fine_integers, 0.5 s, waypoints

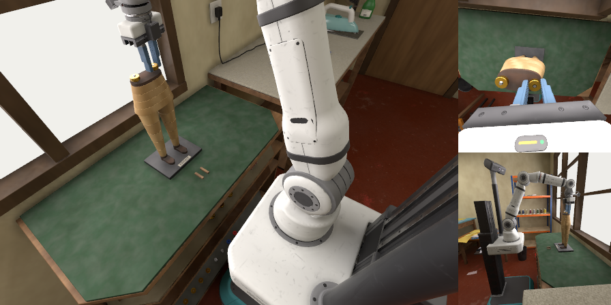R 589 -47 1138, 0 0 -100, 16 -99 0, 25. Base. Camera 48 319 1443, 40 -53 -75, -81 -58 -2
58938,-4704,113778,-31291,-2495,-56,2485,0,0,0

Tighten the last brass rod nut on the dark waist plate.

58878,-4683,113728,-31071,-4452,-48,3985,0,2,0
